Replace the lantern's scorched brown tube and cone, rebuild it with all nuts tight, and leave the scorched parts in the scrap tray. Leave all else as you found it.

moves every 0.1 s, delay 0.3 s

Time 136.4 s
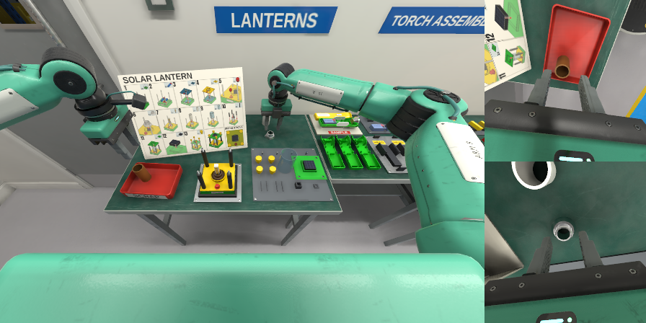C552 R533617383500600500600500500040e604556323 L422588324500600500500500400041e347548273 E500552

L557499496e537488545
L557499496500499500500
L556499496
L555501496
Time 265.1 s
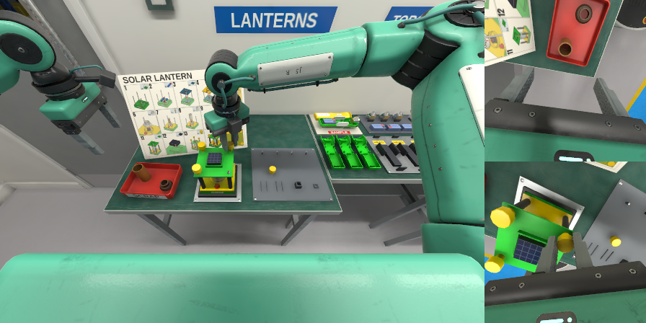C552 R491592334500600500588500548023e582523325 L409577324500600500502500400090e344547265 E500552

R500503498499562500500e493483494
R500503498499562500500
R499503498499562500500
R499503498499562500500e491483493
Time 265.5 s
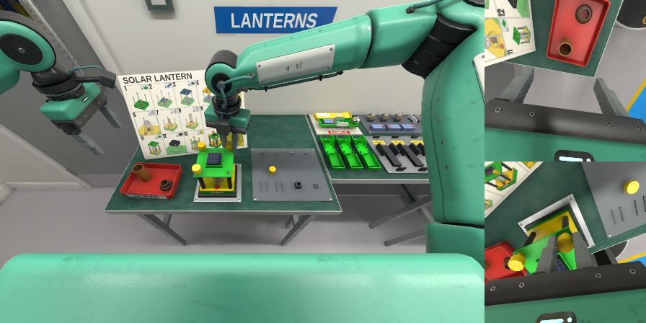C552 R491593334500600500587500451023e580515321 L409577324500600500502500400090e344547265 E500552

R499503498499562500500
R499503498499562500500e488481491
R499503498499562500500
R499503499499562500500e486480489
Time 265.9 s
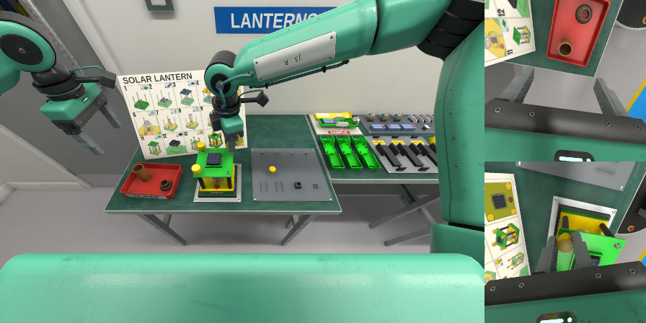C552 R491593334500600500527500404023e578509319 L409577325500600500502500400090e344547265 E500552

R499503499499562500500
R499503499499562500500e482479486
R500503499499562500500
R500503499499561500500
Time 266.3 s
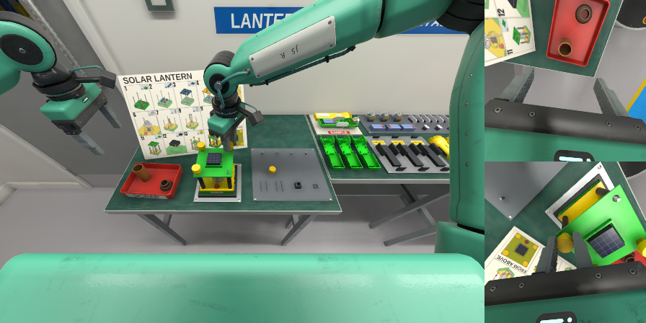C552 R491593334500600500432500426023e572497313 L409577325500600500502500400090e344547265 E500552

R500503499500561500500e475478482
R500503500500562500500
R500503500500562500500
R501503500500562500500
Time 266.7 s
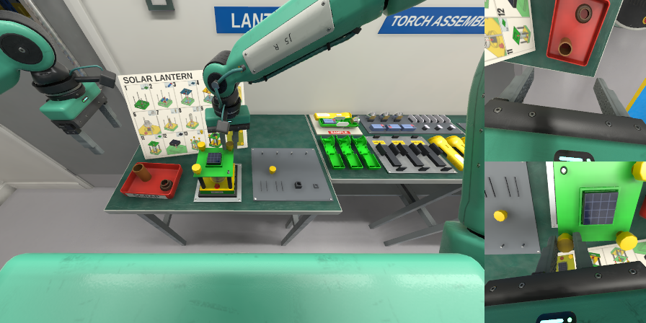C552 R491593334500600500400500506023e563487305 L409577325500600500502500400090e344547265 E500552

R501503500500558499500
R501503500500537499500e482494490
R501503499500515499500
hold
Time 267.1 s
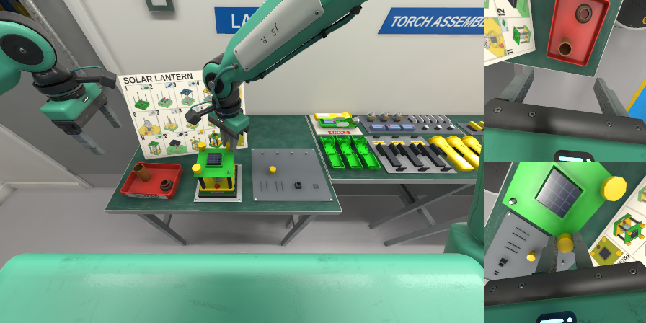C552 R491593334499600500434499575023e556481298 L410577325500600500502500400090e344547265 E500552

hold
R502503499500475500515
R502503499500450500500
R501502500500439500500
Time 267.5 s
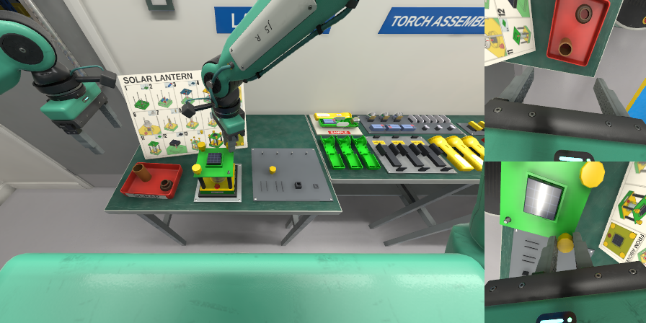C552 R490593334500600500452499588023e551479295 L410577325500600500502500400090e344547265 E500552

R501499499500439501500
R501498498500439501500
R501499499501439501500
R500499500501439501500e518523518
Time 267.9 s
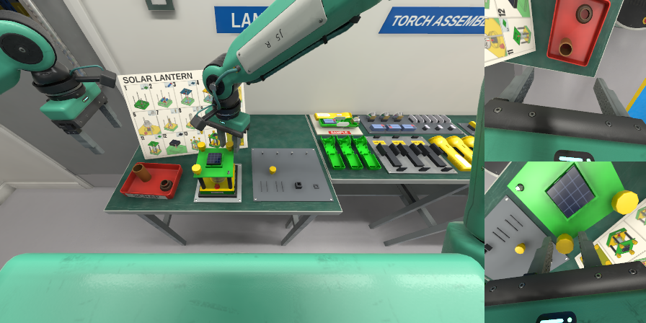C552 R491594334500600500407500537038e559484301 L410577324500600500502500400090e344547265 E500552

R501500499501439500500
R501499498500439500500
R501499499500439501500
R501500500500439501500e512524514
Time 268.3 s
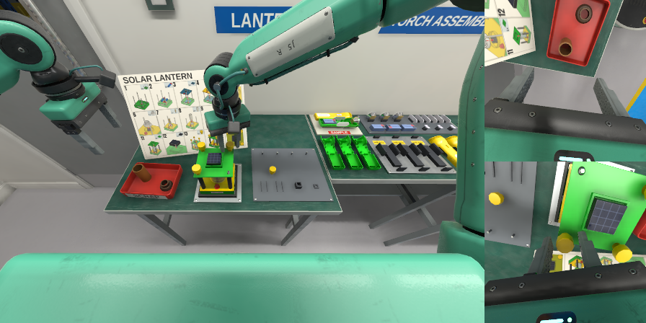C552 R491594333500600500419500441038e571496312 L410577324500600500502500400090e344547265 E500552

R501500499501439500500
R501499498501439500500
R501499499500439501500e508522510
R501500499500439501500
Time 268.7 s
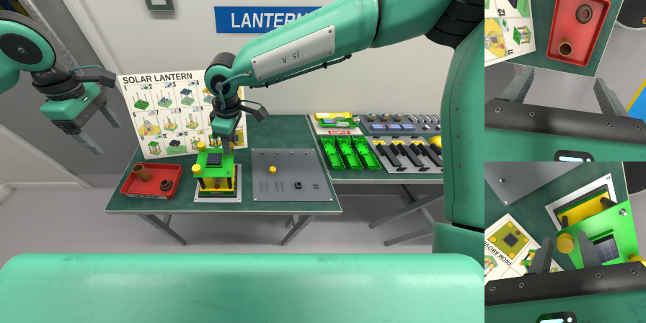C552 R491594333500600499496499400038e576506317 L410577324500600500502500400090e344547265 E500552

R501500499500439501500
R501500499501439500500e504519508
R501499499501439500500
R501499499501439500500
